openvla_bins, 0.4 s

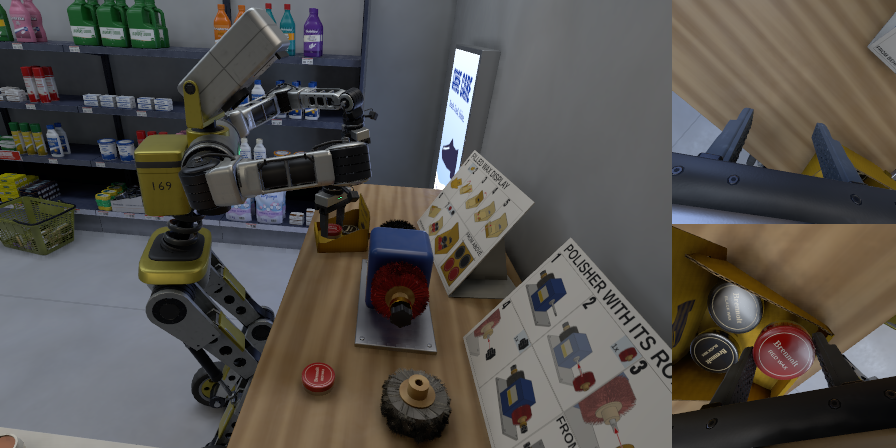R -12 14 1188, -4 90 44, -61 33 -72, 61. L 79 -213 1360, 15 83 53, 42 43 -80, 65. Base. Camera 600, 4 -90 -44

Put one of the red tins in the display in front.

127 148 138 127 136 132 137 128 128 128 128 128 128 152 128 128 128
